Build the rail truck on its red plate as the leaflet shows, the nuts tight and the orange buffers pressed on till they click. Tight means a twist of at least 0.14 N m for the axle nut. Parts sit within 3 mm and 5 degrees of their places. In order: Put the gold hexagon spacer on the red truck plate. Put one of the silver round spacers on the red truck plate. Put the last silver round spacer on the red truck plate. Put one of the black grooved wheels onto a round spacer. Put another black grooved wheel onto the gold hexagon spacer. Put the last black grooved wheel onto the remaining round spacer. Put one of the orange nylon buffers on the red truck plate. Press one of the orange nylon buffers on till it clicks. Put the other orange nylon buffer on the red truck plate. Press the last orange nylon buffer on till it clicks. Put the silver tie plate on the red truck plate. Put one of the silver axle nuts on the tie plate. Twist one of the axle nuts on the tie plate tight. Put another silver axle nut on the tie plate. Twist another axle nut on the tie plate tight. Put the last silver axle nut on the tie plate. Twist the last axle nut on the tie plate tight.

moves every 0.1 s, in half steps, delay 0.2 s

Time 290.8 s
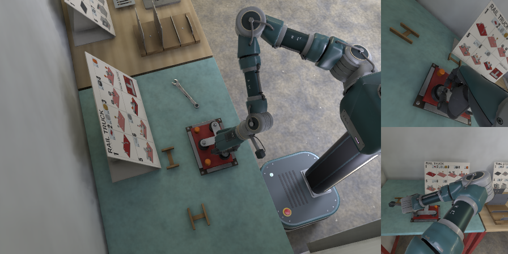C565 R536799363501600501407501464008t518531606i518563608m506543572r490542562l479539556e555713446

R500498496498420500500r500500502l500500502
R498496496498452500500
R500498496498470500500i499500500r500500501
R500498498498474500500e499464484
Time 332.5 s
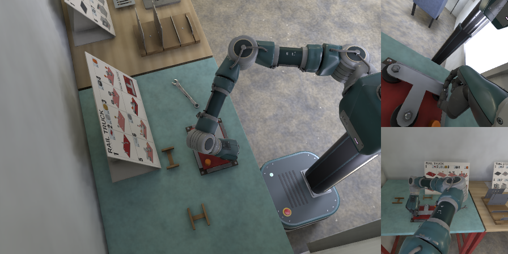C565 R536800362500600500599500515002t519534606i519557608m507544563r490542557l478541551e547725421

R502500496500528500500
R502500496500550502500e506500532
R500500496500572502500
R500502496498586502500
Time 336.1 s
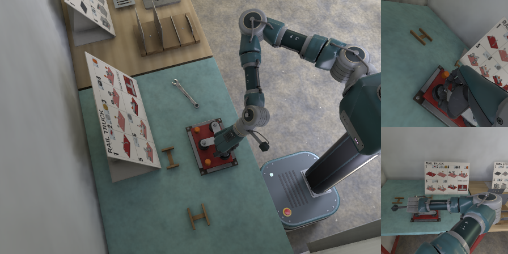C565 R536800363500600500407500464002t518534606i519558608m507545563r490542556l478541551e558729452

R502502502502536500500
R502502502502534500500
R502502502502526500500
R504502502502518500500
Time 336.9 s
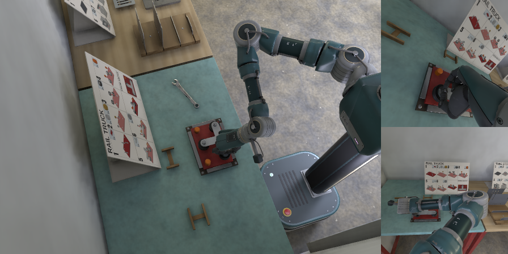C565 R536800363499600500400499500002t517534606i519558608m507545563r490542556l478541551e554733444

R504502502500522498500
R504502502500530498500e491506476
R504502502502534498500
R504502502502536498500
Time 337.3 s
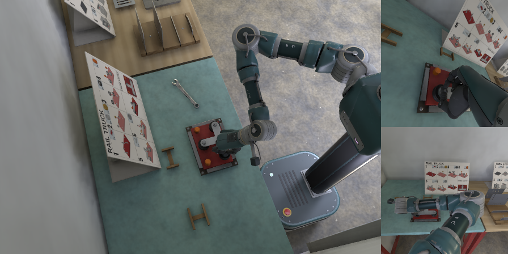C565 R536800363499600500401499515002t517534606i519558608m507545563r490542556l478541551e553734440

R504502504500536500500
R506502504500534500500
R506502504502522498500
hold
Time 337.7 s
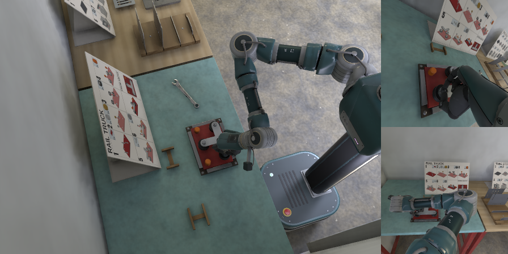C565 R536800363499600500408499539003t516534607i519558608m507545563r490542556l478541551e551737434

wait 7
Rt503511495i501490494
R504500502t500499500i500499500
Ri500501500
R504496502t500498500i500502500
R504478500t500498500i500503500
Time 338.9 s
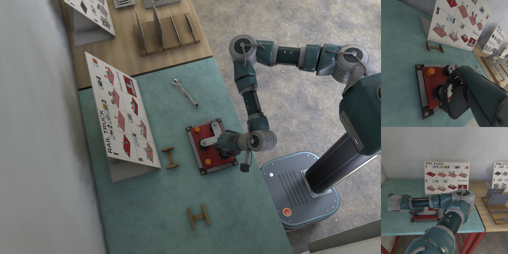C565 R536800363499600501410499543004t515533607i518558609m507545563r490542556l478541551e551737433

R504454498500498500500t500497501i500503500e496470506
R514430501500486500500t500492500i499509500m500499504r500500503l500499501
R526418505500472498500t501493500i499509499m500500506r500499504l501498505
R537420510500464498500m500500506r501497504l500499504
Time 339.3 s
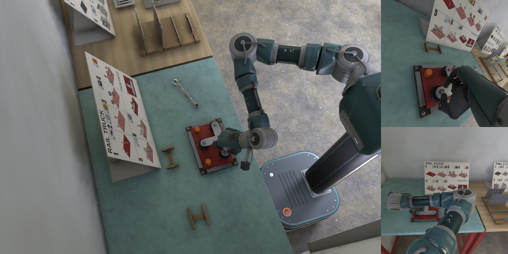C565 R536793363499600501409499541009t515530607i518561609m507545563r490542556l478541551e551732435

R541432510500464500500t501499499m499500506r500499505l500499503
R534452508500464500500m499499505l500500502
R524468505500466498500r500500504e518474539
R514484501500478498500r500500502l501500502
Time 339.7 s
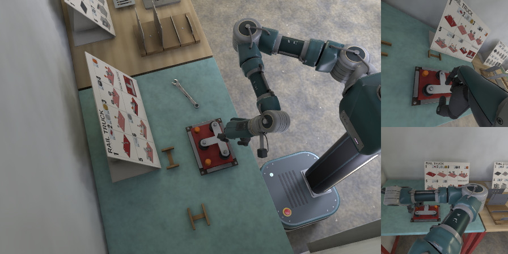C565 R543778366500600500401500517018t516524607i517570608m506544571r490540562l478540556e553725443

Rr500500502
Rm500500501l500500502
R502498498r500500501l500500502
hold
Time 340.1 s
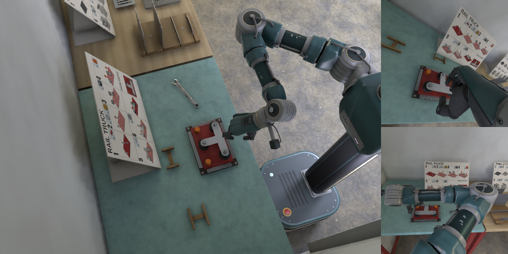C565 R546775366501600500400501504018t516524606i517570608m506544574r490541565l479539558e555722446

hold
hold
hold
hold
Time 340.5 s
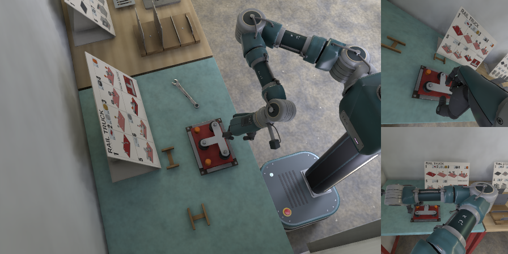C565 R546775366501600500400501504018t516524606i517570608m506544574r490541566l478539559e555722446

hold
hold
hold
hold
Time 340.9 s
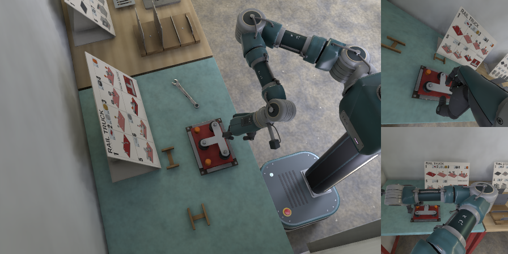C565 R545775366501600500400501504018t516524606i517570608m506544574r490541566l478539559e555722446

hold
hold
hold
hold
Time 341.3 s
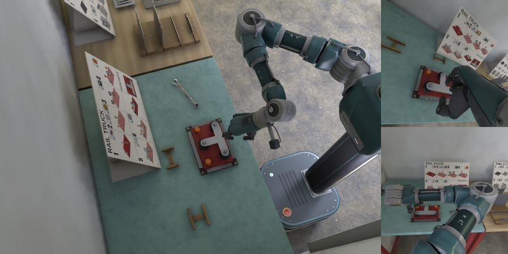C565 R545775366501600500400501504018t516524606i517570608m506544574r490541566l478539559e555722446

done
